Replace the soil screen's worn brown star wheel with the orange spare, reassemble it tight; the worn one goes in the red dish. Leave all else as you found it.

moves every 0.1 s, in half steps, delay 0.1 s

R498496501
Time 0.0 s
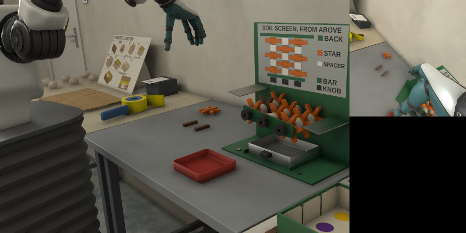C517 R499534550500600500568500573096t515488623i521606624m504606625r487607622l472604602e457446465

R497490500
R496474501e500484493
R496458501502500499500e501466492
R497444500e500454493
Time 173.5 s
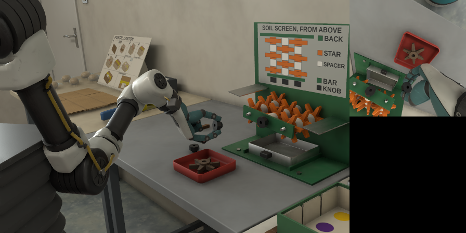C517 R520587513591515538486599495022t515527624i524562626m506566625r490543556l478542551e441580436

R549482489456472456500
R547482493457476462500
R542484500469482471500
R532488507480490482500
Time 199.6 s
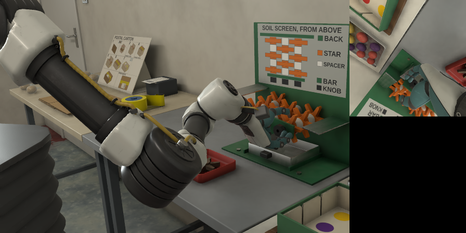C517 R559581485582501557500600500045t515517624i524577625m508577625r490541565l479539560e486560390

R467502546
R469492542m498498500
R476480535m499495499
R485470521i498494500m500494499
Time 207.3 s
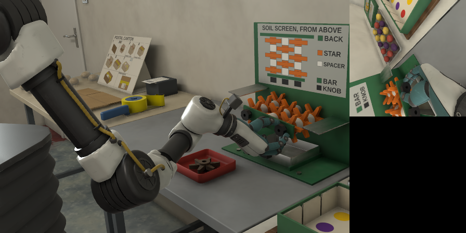C517 R557587491582500557532582453024t515526624i524565626m506565625r490541565l478539559e468575412

R497496500549500534500i496478492r500500497l501501497
R497496500553500536500r500500497
R497498500553500536500t507541481i495477491m499480491r500500497l500500498
R497498500553500536500t510545476i495474489m499477489r500500497l500500498
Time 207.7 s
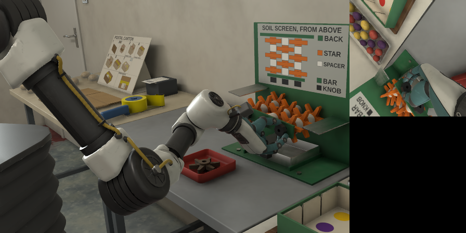C517 R557586491582500557514597480022t512528624i525563626m506565625r490541561l479540555e474572404

R496496501553498536500t512549471i494472487m498475487l500500498
R496496501553498536500t515551469i499470486m496474486r500501498l500501498
R496494501553498536500t517552468r499501498l500501498
R498496497552500534500t517550469
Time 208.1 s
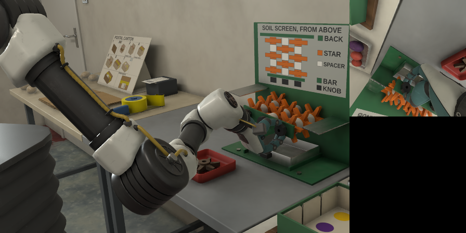C517 R557587491582500557489598516019t508529623i525562625m508563625r490541558l479540553e482564393

R498496497552500534500
R496496498549500534500t519550469r500501499l500501499
R496496498532498521500
R496496498516500508500
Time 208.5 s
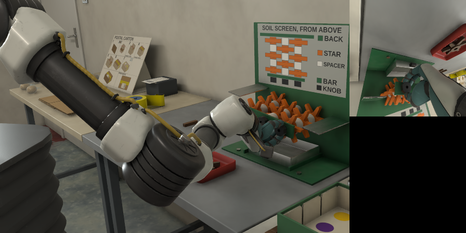C517 R557587491582501557467581547017t505530622i525562625m504563624r490542556l478541551e488555385

Rt522549469i493470485m501479488r500501500
R498498497502500499500
Rt523548469i493470484
hold
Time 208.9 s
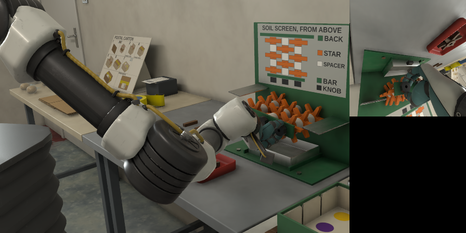C517 R557586492582501557463576553016t506531622i526563626m507561624r490543556l478542551e488554384

Rt522549468i492468483m498478488
Rt513528490i495482494m498488495
R500500493498500497500t499500500i500499500m501500500
R499500496496500495500t500498500i500502500m502503500
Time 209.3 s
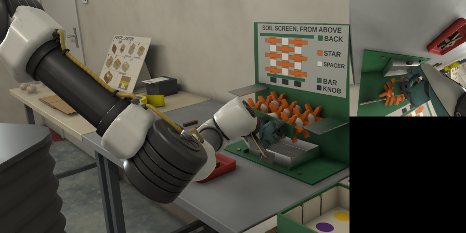C517 R557586492582501557463576553016t507531623i526564626m505560624r490543556l478542551e488554384

R501500494494502495500t501496500i500504500m502504500
R493500490494502495500t503490500i500509499m501510500r500499502l500499501
R480500482t507485501i498514499m501517501r500500504l501497503
R464496474490500493500t506490501i497510499m500516500r500499503l500499504
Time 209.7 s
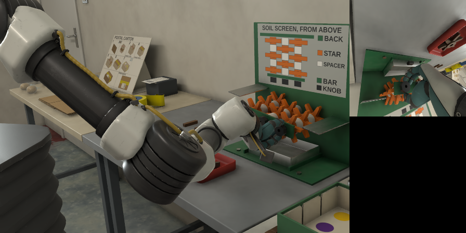C517 R556586491582501557465578551029t507525623i527569626m507568624r490543556l478542551e488555384

R452486468477500482500t504486501i498514500m499516500r500498506l500499503
R447478467463500473500t502490501i499509500m499508500l501499505
R449476467455500468500r500499505l501499504
R453478470456500470500t501498500r500500502l501500504
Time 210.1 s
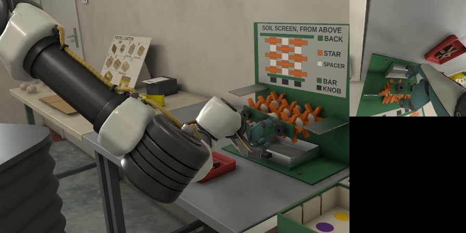C517 R548585485582500557473588539064t514508624i524586625m507587625r490540563l478539556e489550377

R458482473464500477500t501500500r500500502l500500502
R470488482477500485500
R484492492
hold
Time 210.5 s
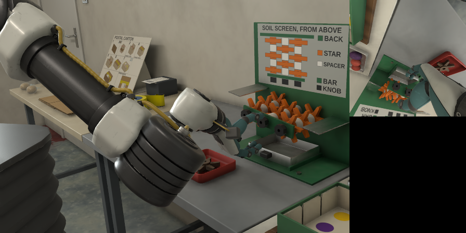C517 R540582479582500557489598516067t515506624i524587625m506588625r490540566l479539560e487550374

R498498501499500498500
R500498503
hold
hold
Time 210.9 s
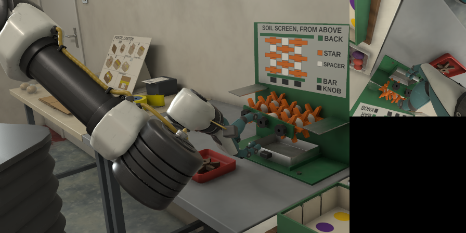C517 R540581479582500557490599514067t515506625i524587625m506588625r490540566l479539560e486551374

hold
hold
hold
hold
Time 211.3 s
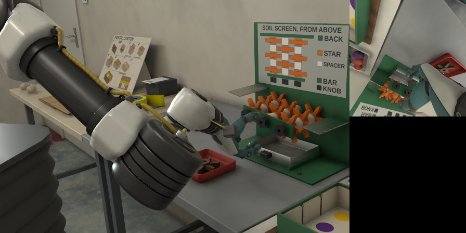C517 R540581479582500557490598514067t515506625i524587625m506588625r490540566l479539560e486551374

hold
hold
hold
hold
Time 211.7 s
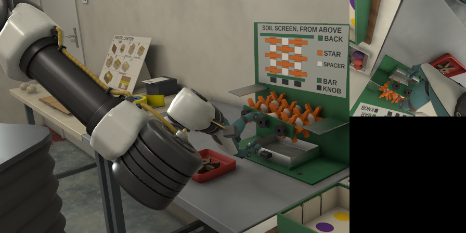C517 R540581479582500557490598514067t515506625i524587625m506588625r490540566l479539560e486551374

done
